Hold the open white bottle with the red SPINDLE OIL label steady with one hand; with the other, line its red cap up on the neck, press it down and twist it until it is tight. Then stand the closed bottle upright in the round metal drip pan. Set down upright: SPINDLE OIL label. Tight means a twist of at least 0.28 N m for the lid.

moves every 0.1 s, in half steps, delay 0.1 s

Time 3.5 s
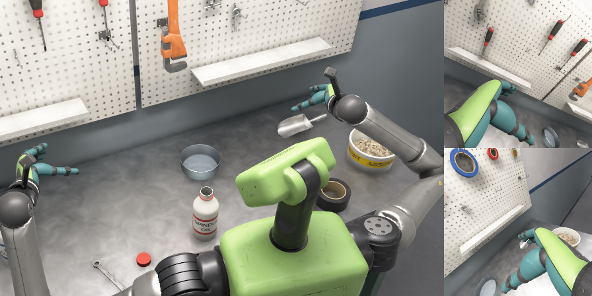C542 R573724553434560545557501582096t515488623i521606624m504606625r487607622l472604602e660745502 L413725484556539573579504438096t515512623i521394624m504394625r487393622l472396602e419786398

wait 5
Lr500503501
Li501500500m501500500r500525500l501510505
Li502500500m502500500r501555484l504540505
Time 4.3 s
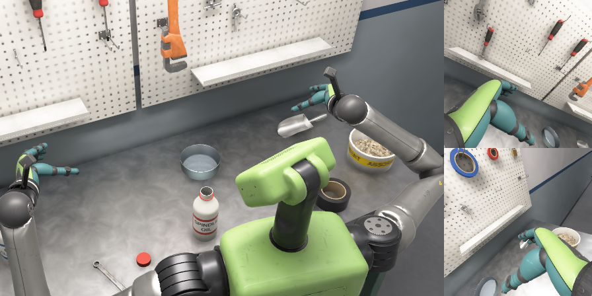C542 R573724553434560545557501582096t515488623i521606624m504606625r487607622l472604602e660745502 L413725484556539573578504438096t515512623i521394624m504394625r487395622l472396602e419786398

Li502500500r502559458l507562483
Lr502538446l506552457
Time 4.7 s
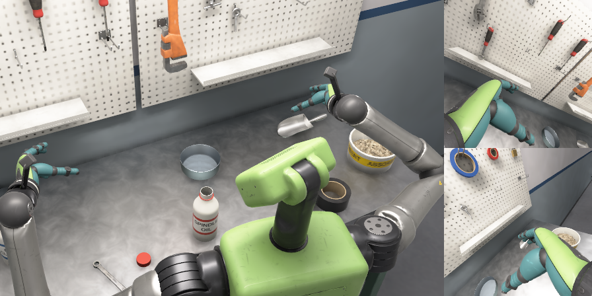C542 R573724553434560545557501582096t515488623i521606624m504606625r487607622l472604602e660745503 L413725484556538573579504438096t515512623i523394624m506394625r489460575l479462577e419786398

Lr501500496l500500493
R498502499 L502502501t500497501i501506501m500503500l501499496
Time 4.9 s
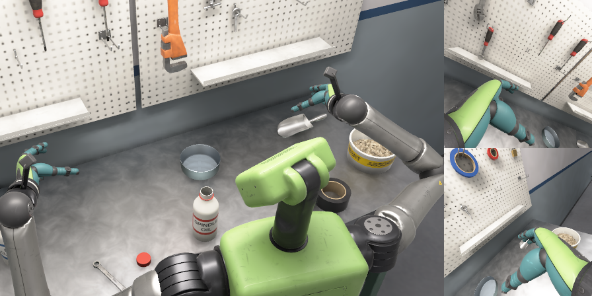C542 R573724553434560545557501582096t515488623i521606624m504606625r487607622l472604602e660745503 L413725484556538573579504438096t515512623i523394624m506394625r490460567l478461562e419786398

R495506496500496500500 L506508500500506504500t500491501i501512501m500509500r500500499
R488514493499494502500 L513518501500514511500t500489501i500514501m500512500
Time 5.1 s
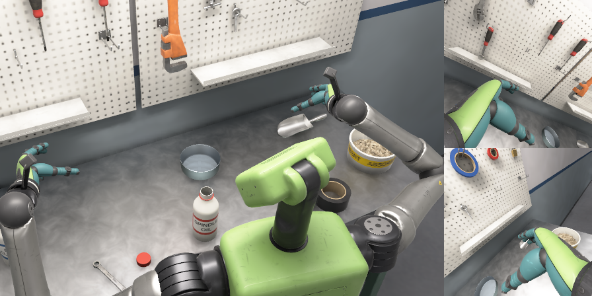C542 R573724553433560545557501582096t515488623i521606624m504606625r487607622l472604602e660745503 L413726484556539573578504438096t515511623i524398625m506396625r490460566l479461561e419786398

R481524488501490503500 L521532502500522520500t500488500i500505500m500512500
R471534481501484503500 L529544503501530524500t500496500i500504500m500505500
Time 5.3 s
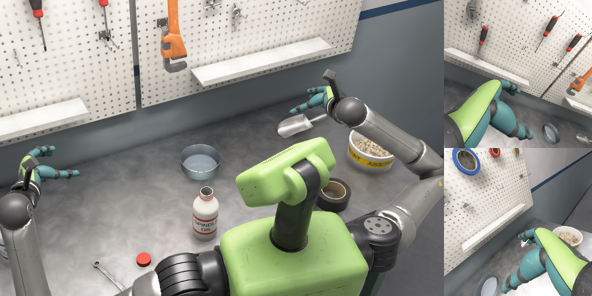C542 R571726552432559543554502584096t515488623i521606624m504606625r487607622l472604602e660745502 L415728484559542569574508433081t515502624i524408626m506404625r490460566l479461560e420787398

R465544475500478504500 L534550501501534529500t500499500i500501500m500501500
R459550474501476507500 L536552502502536531500t500494501i500505500m500503500r500500499l500500499
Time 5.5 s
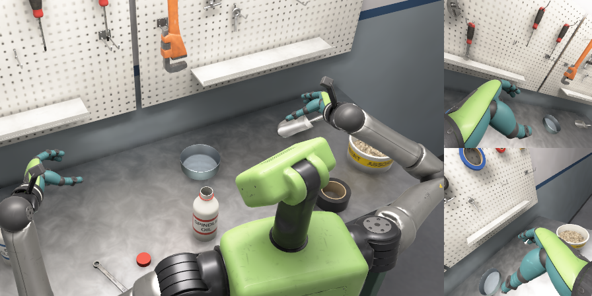C542 R567730549428558538548502588096t515488623i521606624m504606625r487607622l472604602e661747501 L419734484562548562564515425076t515499624i524409626m506408625r490460566l479460560e422790399

R453552478501474507500 L538554503502538531500t500497500i500501500m500502500r499500500l500501500
R450552484500474504500 L537552505500538530500t500496500i500501500r500500499
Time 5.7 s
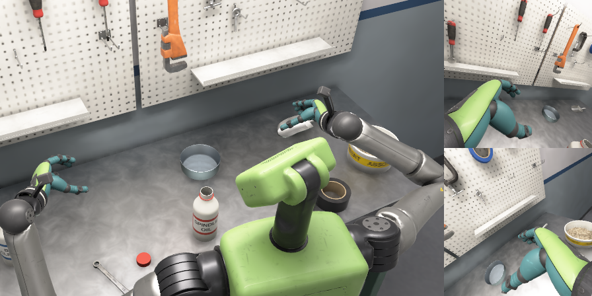C542 R562736546423556531539502592096t515488623i521606624m504606625r487607622l472604602e663751499 L423740484564555554550523417072t515497625i524411626m506409625r490460566l479460559e424793399

R450552486500474504500 L537552505500538530500t500501500i500499500r500500501
R450552484501474507500e502526490 L538552503500538530500t500501500i500499500
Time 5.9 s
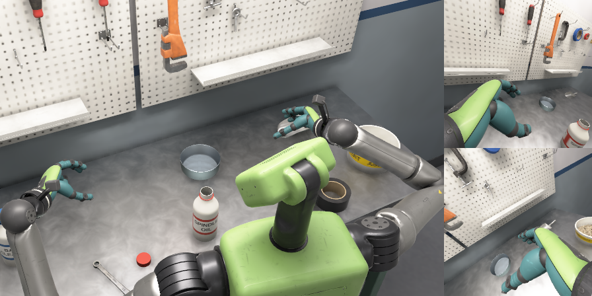C542 R557742544420555523530503595096t515488623i521606624m504606625r487607622l472604602e663754498 L427746484564563544535528410070t515495625i524411626m506409625r490460565l479461560e425794399

R451556482501474507500 L538552503500536530500
R451560477501472507500 L540554502502538531500
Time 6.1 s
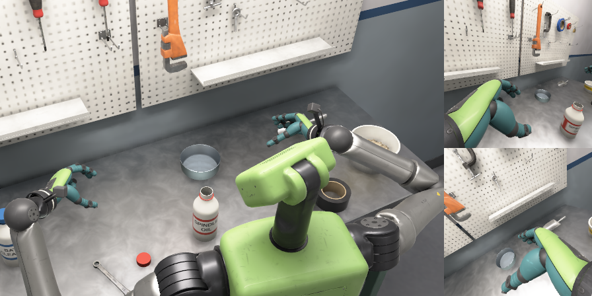C542 R549749541416552513518503598096t515488623i521606624m504606625r487607622l472604602e662759497 L432754484561572533514531406071t515496625i524410626m506409625r490460566l479461560e426795400

R453560472500474506500 L540552503502538531500
R457560469500476504500 L540552503500536530500
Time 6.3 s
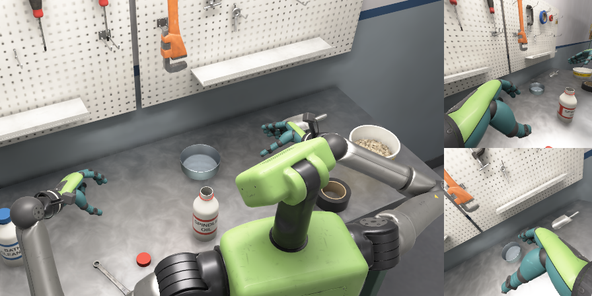C542 R545754539414551507509503600096t515488623i521606624m504606625r487607622l472604602e662761497 L436759484558577527501533405071t515496625i524410626m506409625r490460566l479461560e427796400

R457564463502476505500 L540556503500536530500
R460564460502478505500 L540562502500536530500
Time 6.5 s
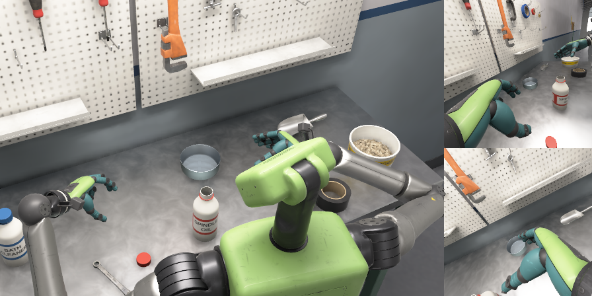C542 R540761535413549499500503600096t515488623i521606624m504606625r487607622l472604602e661765496 L440765484552583519484532407071t515496625i524410626m506409625r490460566l479461560e427796400

R463564459500478504500 L542566502500536530500
R463564459500478504500e493528491 L542570502500538530500
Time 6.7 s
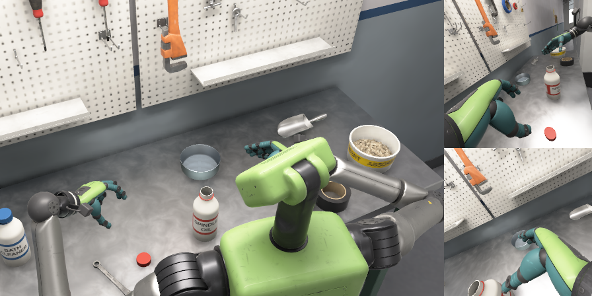C542 R536768530413548491491502600096t515488623i521606624m504606625r487607622l472604602e661769494 L444772484544589513467529410071t515496625i524410626m506409625r490460566l479461560e427796400

R464564468500480504500 L540572503501538529500
R461566473500478504500 L542574502502536531500
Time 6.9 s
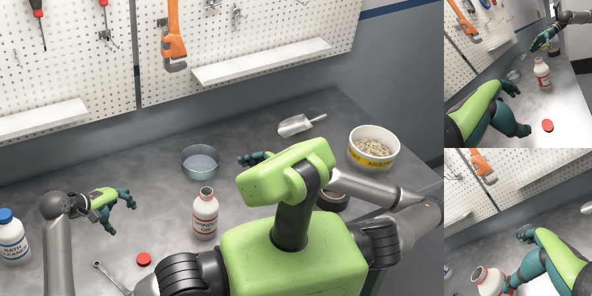C542 R532775525413546484483502599096t515488623i521606624m504606625r487607622l472604602e660773493 L449780484535594507451524416071t515496625i524410626m506409625r490460566l479461560e427797400

R461564475500478504500 L542574502502536531500
R462560476500480504500 L542574502500536530500
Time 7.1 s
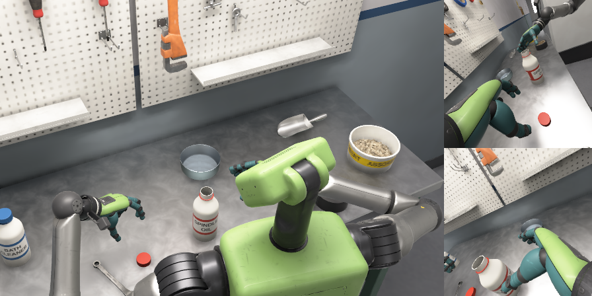C542 R528782522414545477475501597096t515488623i521606624m504606625r487607622l472604602e658776493 L453789484524597503438518424071t515496625i524410626m506409625r490460566l479461560e428797400

R467554480500484504500 L540572502501534529500
R474544485501486503500 L537562500503532525500
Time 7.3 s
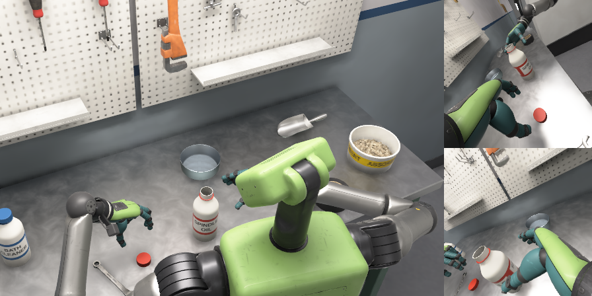C542 R524788519415543471468501595096t515488623i521606624m504606625r487607622l472604602e656779493 L457797484513599500426510433071t515496625i524410626m506409625r490460566l479461560e428797401

R481530488501490503500 L528546501501524518500
R489518495500494500500 L516528502502514512500
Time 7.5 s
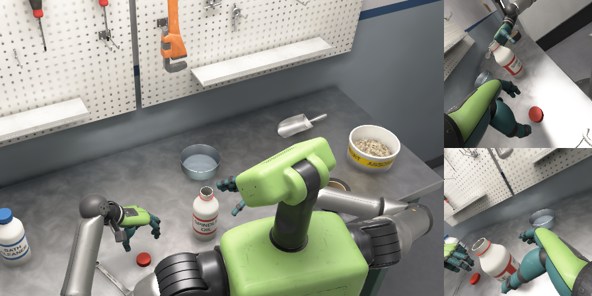C542 R521793518416543467463500593096t515488623i521606624m504606625r487607622l472604602e654782493 L461804484504600500418503443071t515496625i524410626m506409625r490460566l479461560e428798401

R494508498 L509514499e505506504
R498502499500500500500 Le506506502
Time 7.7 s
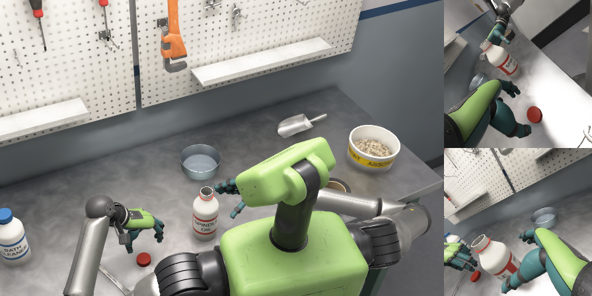C542 R520794517417543465461500592096t515488623i521606624m504606625r487607622l472604602e653782494 L462807485500600500416500446071t515496625i524410626m506409625r490460566l479461560e428798402

R501500498 L500500500500500500500
hold
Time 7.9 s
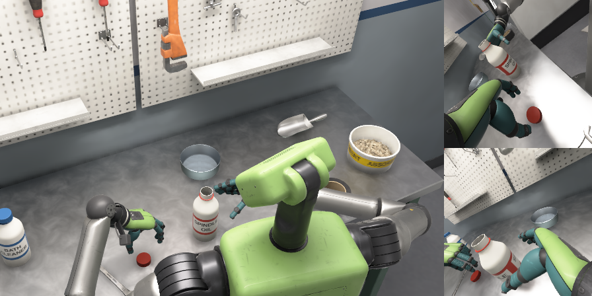C542 R520795517416542465461500592096t515488623i521606624m504606625r487607622l472604602e652782494 L462807484500600500416500446071t515496625i524410626m506409625r490460566l479461560e429798402

hold
Lt500501500
R493502497 L499506497t500496500i500504500m500505500
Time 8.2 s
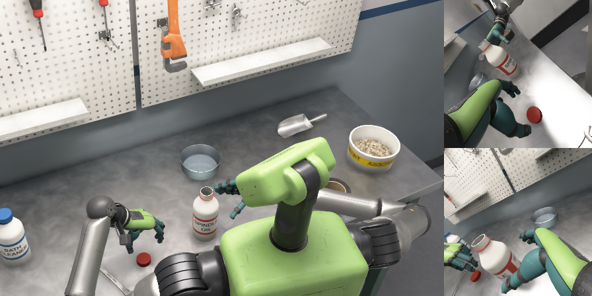C542 R520794517416542465461500592096t515488623i521606624m504606625r487607622l472604602e653782494 L462807484500600500416500446071t515496625i524410626m506409625r490460566l479461560e429798402

R485506494 L499516497
R475510487 L499528497i500504500m500505500
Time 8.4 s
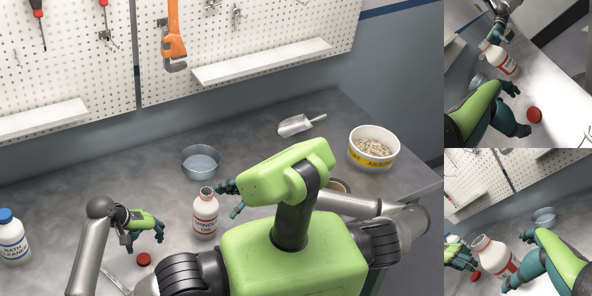C542 R520795517416542465461500592096t515488623i521606624m504606625r487607622l472604602e652783494 L462807484500600500416500446070t515496625i524411626m506410625r490460566l479461560e429798402

R465512481 L500538496t500497500i500504500m501504500
R455516477 L499544493t500501500i500499500m501500500
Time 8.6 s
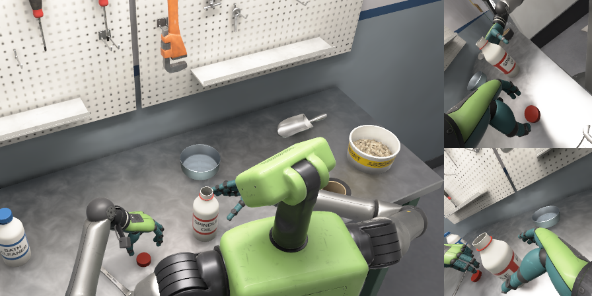C542 R517796516416542465461500592096t515488623i521606624m504606625r487607622l472604602e650786494 L462810484500600500416500446064t515493625i524414626m506414625r490460566l479461560e430799400

R454518476e454538501 L498544495t500496500i500502500m500502500r500500499l500499499
R455518477 L499540497t500499500m500501500r500500499l500499500
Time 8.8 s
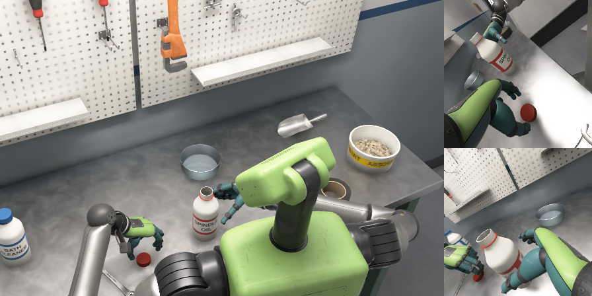C542 R512797513416542465461500592096t515488623i521606624m504606625r487607622l472604602e645790493 L462815483500600500416500446061t515492625i524415626m507416625r490460566l479461560e431800397

R461514479 L499530497i500501500
R470510483 L499520497t500494500i500503500m500504500r500500499l500500499
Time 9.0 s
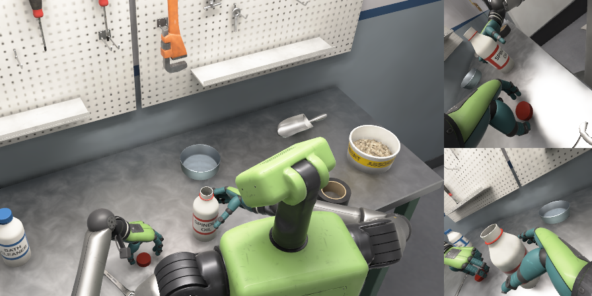C542 R507799511416542465461500592096t515488623i521606624m504606625r487607622l472604602e640794494 L462820483500600500416500446059t515491625i524416626m506416625r490460566l479461559e433801396

R482506490 L500510500t500499500i500501500m500501500r500500501l500501500
R491504496 Lt500494500i500503500m500502500r500500499l500500499
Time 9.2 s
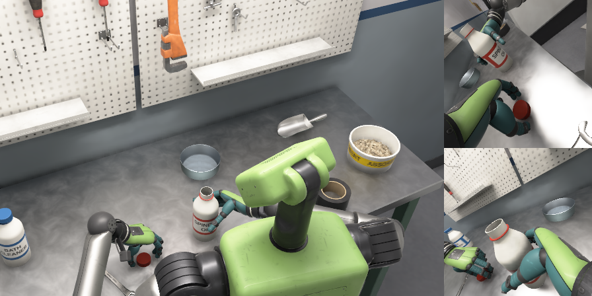C542 R504800509416542465461500592096t515488623i521606624m504606625r487607622l472604602e636797493 L461821483500600500416500446058t515491625i524416626m506417625r490460565l479461559e433802395

L500510500t500490499i500505499m500503499r500500497l501500497
Lt500491500i500504500
